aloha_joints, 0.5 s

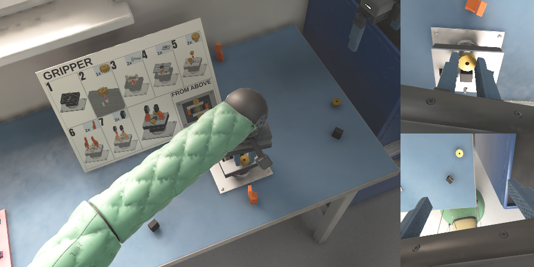R joints 109 52 -91 115 -74 97 -115, 669 -213 287, 0 0 -100, 0 -100 0, 110. L joints 100 48 -101 124 94 -83 -123, 630 150 107, 0 -1 -100, 30 95 -1, 24. Torso joints 520. Camera 257 396 969, 49 -19 -85, -48 -87 -8
[1.750, 0.842, -1.756, 2.159, 1.633, -1.453, -2.147, 0.22, 1.907, 0.902, -1.595, 2.015, -1.286, 1.694, -2.013, 1.00, 0.520]

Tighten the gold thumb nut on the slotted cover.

[1.749, 0.843, -1.756, 2.159, 1.633, -1.453, -2.150, 0.35, 1.906, 0.902, -1.595, 2.015, -1.286, 1.694, -2.013, 1.00, 0.520]
